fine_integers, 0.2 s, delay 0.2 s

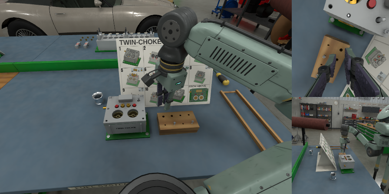R 546 18 985, 0 1 -100, 78 63 0, 18. Base. Head 13 45. Camera 236 18 1317, 69 15 -70, 22 -98 0
54579,1790,98549,-13554,-28309,-92,1769,0,0,0,2198,7814

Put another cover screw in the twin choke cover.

52924,-2866,94902,-9554,-29892,11,1772,5,-9,0,2193,7812
